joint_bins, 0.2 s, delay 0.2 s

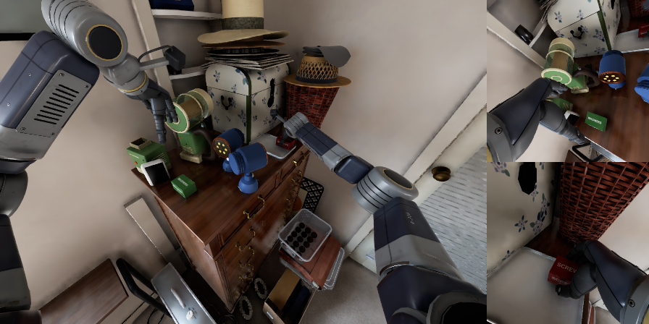R joints 25 84 -74 46 38 -58 78, 793 -291 36, 40 18 -90, 71 -68 17, 60, tips 15 9 124, 21 84 126, 4 84 126, -12 85 122, -27 87 110. L joints 34 106 -51 82 71 -104 43, 543 135 250, 1 0 -100, -100 -1 -1, 96, tips 15 12 123, 21 -106 124, 4 -106 125, -13 -107 122, -28 -104 102. Torso joints 787. Camera 122 -38 449, 78 -6 -62, -9 -100 -2

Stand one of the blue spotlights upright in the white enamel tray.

146 135 125 164 134 119 128 255 128 125 127 128 130 127 128 130 128 128 130 128 128 130 127 128 129 128 127 128 128 128 255 128 128 128 128 128 128 128 128 128 128 128 128 128 128 128 127
